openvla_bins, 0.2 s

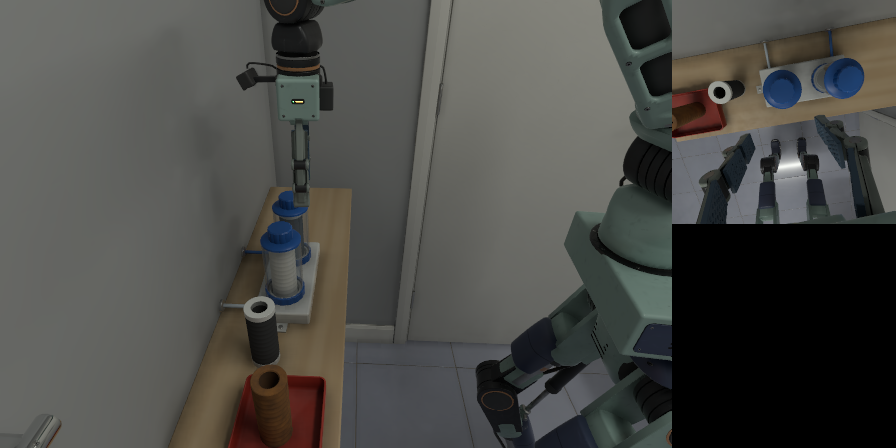R -57 -70 703, -1 84 55, -4 -55 84, 84. Base. Camera 611, 0 -84 -55

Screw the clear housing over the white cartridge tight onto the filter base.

141 121 121 128 128 128 156 128 128 128
